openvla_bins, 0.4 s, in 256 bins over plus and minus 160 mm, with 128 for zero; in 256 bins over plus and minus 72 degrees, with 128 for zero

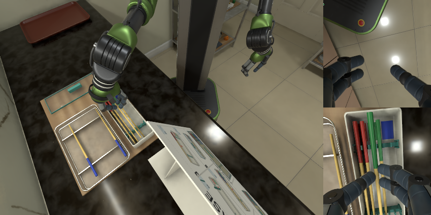R -168 -8 587, 4 37 93, 78 -59 20, 3, tips 0 -11 145, 12 9 147, -12 9 146. L 481 -196 847, 7 50 86, 95 -30 10, 40, tips 0 29 146, 12 -28 147, -12 -28 147. Base. Camera 773, -6 -50 -86

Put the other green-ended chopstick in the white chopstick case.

128 133 136 129 127 128 0 128 128 128 128 128 128 128 128 128 128 128 128 128 128 128 81 128 128 128 128 128 128 128 128 128 128 128 128
